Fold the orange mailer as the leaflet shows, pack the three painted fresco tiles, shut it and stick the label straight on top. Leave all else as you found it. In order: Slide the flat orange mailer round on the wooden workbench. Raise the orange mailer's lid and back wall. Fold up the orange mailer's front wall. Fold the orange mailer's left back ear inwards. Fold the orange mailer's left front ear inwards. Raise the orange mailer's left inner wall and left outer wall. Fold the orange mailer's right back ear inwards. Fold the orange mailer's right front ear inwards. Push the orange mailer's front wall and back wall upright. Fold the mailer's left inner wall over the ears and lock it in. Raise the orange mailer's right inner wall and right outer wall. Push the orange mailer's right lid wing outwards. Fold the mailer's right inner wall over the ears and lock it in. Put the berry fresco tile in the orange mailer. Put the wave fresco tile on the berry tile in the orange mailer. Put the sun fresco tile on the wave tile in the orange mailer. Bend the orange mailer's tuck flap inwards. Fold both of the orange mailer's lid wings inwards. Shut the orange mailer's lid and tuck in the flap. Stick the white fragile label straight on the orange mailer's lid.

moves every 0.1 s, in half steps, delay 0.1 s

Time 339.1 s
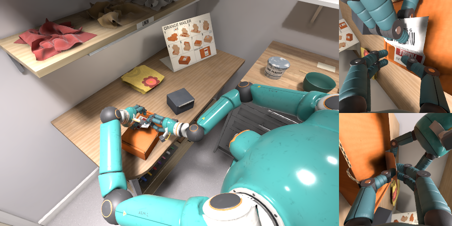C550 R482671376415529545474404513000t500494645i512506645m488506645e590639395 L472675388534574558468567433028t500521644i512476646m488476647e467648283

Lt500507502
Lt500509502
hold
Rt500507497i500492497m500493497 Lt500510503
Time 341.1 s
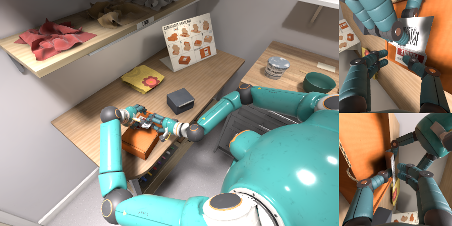C550 R482671375415529545474404514006t500488644i512511646m488511646e591642394 L473674388535574558468567434031t500524645i512476646m488476647e467648283

R501504503e531580458
R501504503e529576450
R501504503503500499500e526574443
R501506503t500499500e522570435 Lt500517502
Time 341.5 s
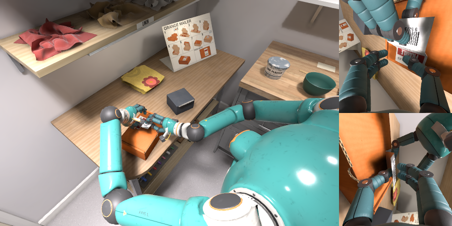C550 R482671375415529544474404514006t500488645i512511646m488511646e598658386 L473674388535574558468568434032t500525645i512476646m488476647e467648283

Re519566428
R501508503500500500500t500498500e515560423
R502508501e513554420
R502510501e510546413
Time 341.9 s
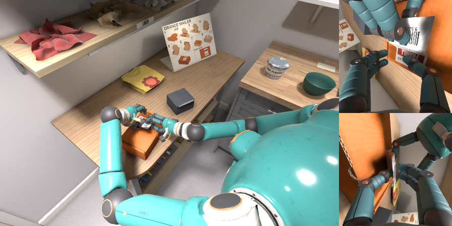C550 R482671375415529544474404514005t500489645i512511646m488511646e601672371 L473674388535574558468568434032t500525645i512476646m488476647e467648283

Re506534427 Lt500516502
R502510504501502498500t500496501
hold
R501510503
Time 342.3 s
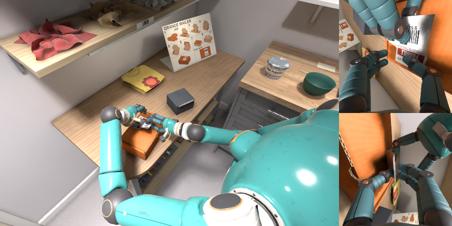C550 R482670375415530544474404514004t500490644i512511646m488511646e602678358 L473674388535574558468568434032t500525645i512476646m488476647e467649283

R501510503502500501500t500495501 Lt500516503
hold
R508508498t500489500i500503500m500503500
R520504492t500490501i500502501m500502501
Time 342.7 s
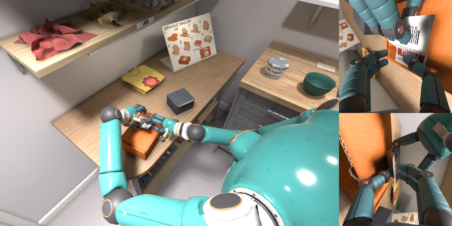C550 R482670375415530544474404514005t500489645i512512646m488511646e602678358 L473674388535574558468568434032t500525645i512476646m488476647e467649283

R532502485t500485501i500506501m500506501 Lt500515503
R538496482i500504501m500504501
R541490496501492498500t500491500i500507500m500507500
R545486518500484493500t500501500
